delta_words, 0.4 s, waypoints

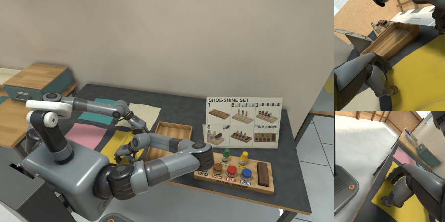R -265 964 686, -4 100 2, -95 -4 30, 50, tips 17 13 124, 27 80 125, 6 80 125, -13 40 67. L -199 964 880, 2 100 -2, -95 3 30, 49, tips 16 -14 124, 27 -80 124, 6 -80 124, -13 -40 66. Base. Camera 994, -2 66 75, 100 3 0

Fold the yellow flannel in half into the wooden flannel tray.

R right 1 down 7 away 4 tipright 1 open 1t500500500i500500500m500500500r500500500 L down 9 tipaway 0 open 1t500500500i500500500m500500500r500501500
